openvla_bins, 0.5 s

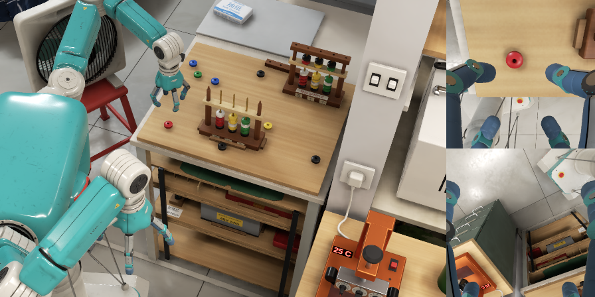R -180 183 1354, -2 65 76, 6 -76 65, 126, tips 0 -73 123, 72 0 123, 0 72 123, -72 0 123. L -163 -149 2051, -3 65 76, 91 -29 28, 63, tips 0 38 123, 38 0 123, 0 -38 123, -38 0 123. Base. Camera 2349, 3 -65 -76

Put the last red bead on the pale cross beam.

128 128 128 128 128 128 255 128 128 128 128 128 128 128 128 128 128 128 128 119 147 154 128 128 128 125 128 128 128 128 128 128 128 128 128 128 128 128 128 128 128
